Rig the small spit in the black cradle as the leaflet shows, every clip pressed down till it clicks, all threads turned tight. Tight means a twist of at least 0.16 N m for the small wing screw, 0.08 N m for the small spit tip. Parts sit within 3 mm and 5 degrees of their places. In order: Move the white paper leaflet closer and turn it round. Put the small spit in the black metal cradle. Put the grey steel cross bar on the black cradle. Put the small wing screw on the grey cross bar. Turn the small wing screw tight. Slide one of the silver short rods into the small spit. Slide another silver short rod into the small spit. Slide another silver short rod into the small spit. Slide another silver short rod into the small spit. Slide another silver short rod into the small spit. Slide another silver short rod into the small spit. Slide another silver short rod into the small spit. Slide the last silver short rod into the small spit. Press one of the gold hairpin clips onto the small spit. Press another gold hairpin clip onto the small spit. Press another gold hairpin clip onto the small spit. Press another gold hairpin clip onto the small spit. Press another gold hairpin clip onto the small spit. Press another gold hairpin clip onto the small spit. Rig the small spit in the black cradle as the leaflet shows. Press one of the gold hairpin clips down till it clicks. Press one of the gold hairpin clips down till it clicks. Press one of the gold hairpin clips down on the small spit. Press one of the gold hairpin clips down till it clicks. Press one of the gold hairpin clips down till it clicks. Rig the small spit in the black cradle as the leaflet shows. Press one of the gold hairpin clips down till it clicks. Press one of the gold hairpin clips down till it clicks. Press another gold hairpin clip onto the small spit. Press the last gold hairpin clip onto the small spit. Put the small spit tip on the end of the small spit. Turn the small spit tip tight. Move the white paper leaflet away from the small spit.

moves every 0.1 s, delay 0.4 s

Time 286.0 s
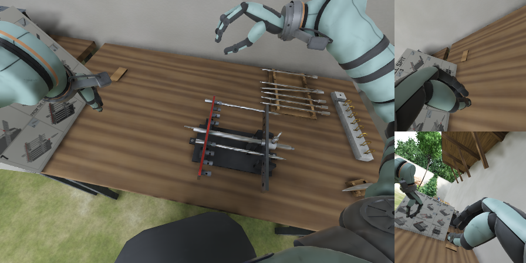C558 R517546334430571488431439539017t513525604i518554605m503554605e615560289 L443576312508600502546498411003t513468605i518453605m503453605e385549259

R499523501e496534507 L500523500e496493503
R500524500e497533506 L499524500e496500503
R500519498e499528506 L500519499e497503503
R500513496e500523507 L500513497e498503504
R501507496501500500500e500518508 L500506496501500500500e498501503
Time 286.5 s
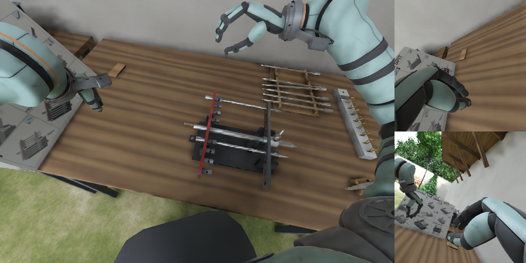C559 R518547332430571488431439540017t513525604i518554605m503554605e615563288 L444577311508600501546497411003t513468605i518453605m503453605e384540257

R500499496e499509506 L500498497e500496500
Le500495499
hold
hold
hold
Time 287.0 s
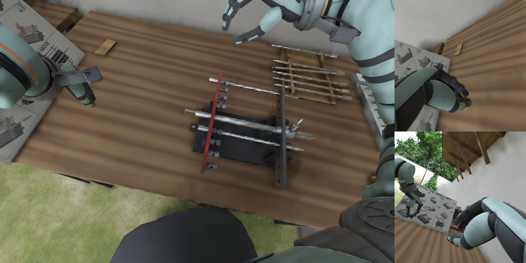C563 R521542323430571488432439540017t513525604i518554605m503554605e617562282 L446572302508600502545498411003t513468605i518453605m503453605e385524251

R504502503500501499500 L500499499499503498500
R510503505500504498500 L501498497499506495500
R517506510499507497500 L503496493499511492500
R525510515498510495500 L504495490498517488500
R532514520498513494500 L504494489496521485500
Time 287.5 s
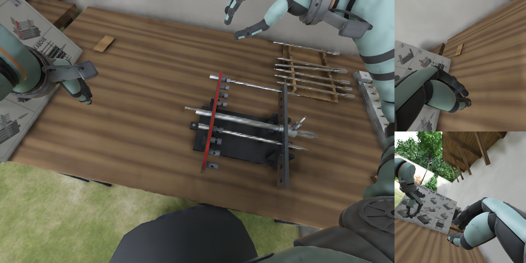C563 R521540323430571489432439540017t513525604i518554605m503554605e617561282 L446570302508600502545498411003t513468605i518453605m503453605e385522250

R536516523498514493500 L505493489496524483500
R538516524498515492500 L506493489496526481500
R538516525498515492500 L506493488496526481500
R537517525498515492500 L506493488497526481500
R538517525498516492500 L507493490497525481500
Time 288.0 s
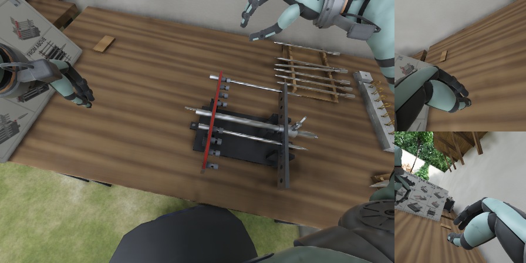C563 R532545331434575497435445552017t513525604i518554605m503554605e623559275 L449568298525597493520488403003t513468605i518453605m503453605e378527240

R538516525498516492500 L506493491496523483500
R538516525498516492500 L505494491497519486500
R538517525498516493500 L504496493498513490500
R538516525498515492500 L502498496499508494500
R538516525498515492500 L501499497499504497500
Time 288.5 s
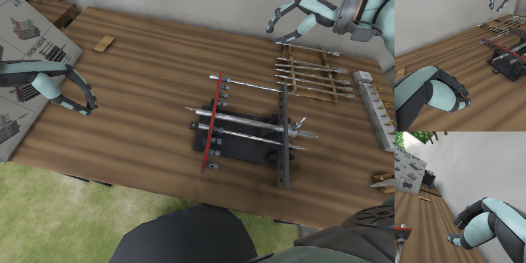C563 R554556346447584511445456571017t513525604i518554605m503554605e628555268 L453564291548582469467484407003t513468605i518453605m503453605e373535231

R538516525498516492500
R537516525498516492500
R538516525498516492500
R538516525498516492500
R537516525498516492500
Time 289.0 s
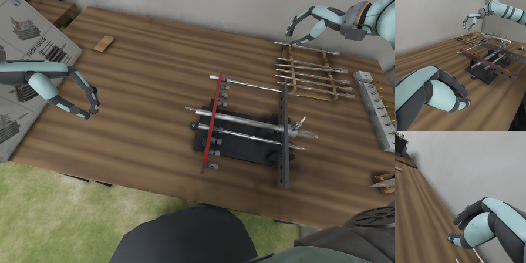C563 R575566361464591520463466587017t513525604i518554605m503554605e629550266 L455563288552572455444488418003t513468605i518453605m503453605e373541232

R537516526498515492500
R537516526498515492500
R537517526498516492500
R536516525498516492500
R532514523499514493500
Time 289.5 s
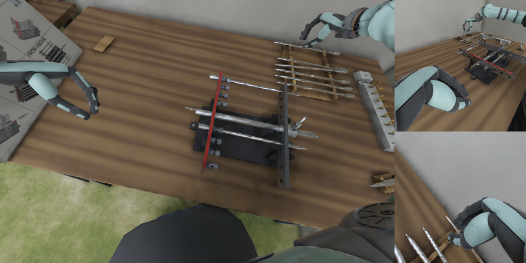C563 R597576375483596523486474596017t513525604i518554605m503554605e626549272 L455563288552572454444488418003t513468605i518453605m503453605e373541233

R527511520499512494500
R518507514499508495500
R510503508500505496500
R504500502
hold
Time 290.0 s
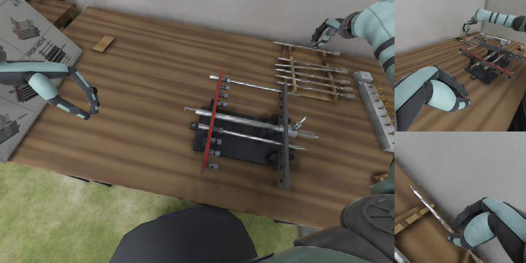C563 R618585390502598521510479597017t513525604i518554605m503554605e617555284 L455563288552572454444488418003t513468605i518453605m503453605e373541232

R499498499
hold
hold
hold
hold
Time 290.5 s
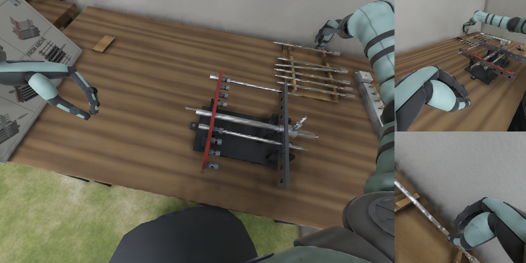C563 R624588394509598520518479596017t513525604i518554605m503554605e612556289 L456563288552572454444488418003t513468605i518453605m503453605e373541232

hold
R499498497
hold
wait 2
R499499500
R499502500
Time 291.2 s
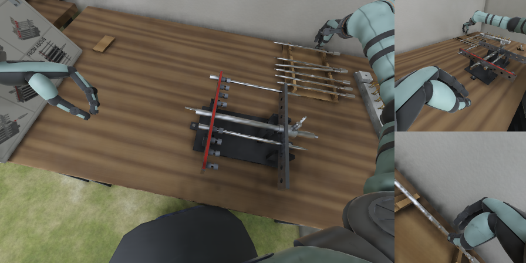C563 R624588394509598520518479596017t513525604i518554605m503554605e612556289 L456563288552572454444488418003t513468605i518453605m503453605e373541232

R499505500
R500508501500501499500
R500509502
R500509501500500500500
R500506500
R500502499
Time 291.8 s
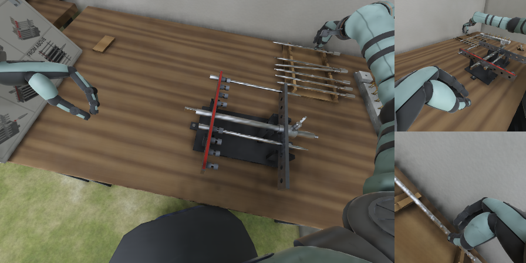C563 R624590395509598520518479596017t513525604i518554605m503554605e612557290 L456563288552572454444488418003t513468605i518453605m503453605e373541232

R500500499
hold
hold
Rt500502500i500498500m500498500
Rt500504500i500495500m500496500
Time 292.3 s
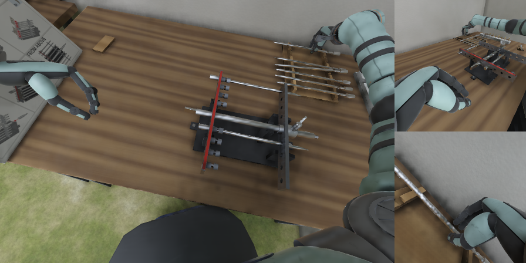C563 R624595396509598519518479596017t513525604i518554605m503554605e610559291 L456563288552572454444488418003t513468605i518453605m503453605e373541232

Rm500495500
Rt500504500i500495500m500495500
Rt500503500i500495500m500495500
Rt500503500i500495500m500495500
Rt500499500i500495500m500495500
Rt500502499i500498499m500500499
